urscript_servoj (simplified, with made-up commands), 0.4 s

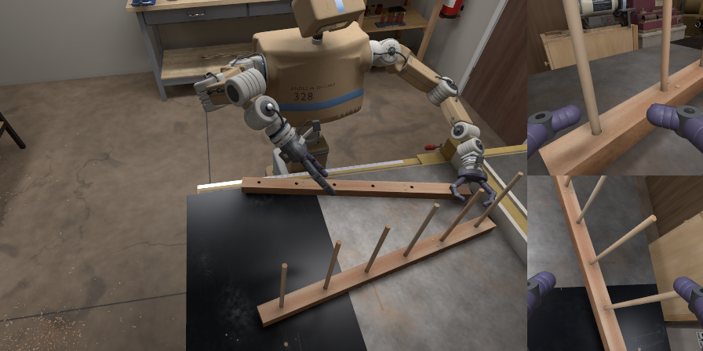R joints 113 30 -74 59 -72 15 134, 598 -169 350, 51 58 -63, 85 -24 47, 101, tips 0 -59 146, 0 58 147. L joints 37 56 -45 74 -6 21 147, 610 370 98, 85 -51 -12, -52 -86 -5, 52, tips 0 33 134, 0 -35 138. Torso joints 492. Base. Camera 1092 -436 987, -65 14 -75, 23 97 -2
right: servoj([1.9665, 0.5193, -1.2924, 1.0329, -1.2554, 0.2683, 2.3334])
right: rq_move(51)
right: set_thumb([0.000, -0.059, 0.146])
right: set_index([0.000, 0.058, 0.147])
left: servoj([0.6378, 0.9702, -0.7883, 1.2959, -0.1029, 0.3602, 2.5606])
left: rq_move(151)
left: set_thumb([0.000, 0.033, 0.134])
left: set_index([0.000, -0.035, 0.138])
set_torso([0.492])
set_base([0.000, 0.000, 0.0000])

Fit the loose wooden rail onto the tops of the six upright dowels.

right: servoj([1.9663, 0.5189, -1.2930, 1.0312, -1.2551, 0.2685, 2.3325])
right: rq_move(102)
right: set_thumb([0.000, -0.049, 0.146])
right: set_index([0.000, 0.041, 0.143])
left: servoj([0.9198, 1.0437, -1.0216, 1.2641, -0.4833, 0.6600, 2.3388])
left: rq_move(103)
left: set_thumb([0.000, 0.047, 0.146])
left: set_index([0.000, -0.046, 0.146])
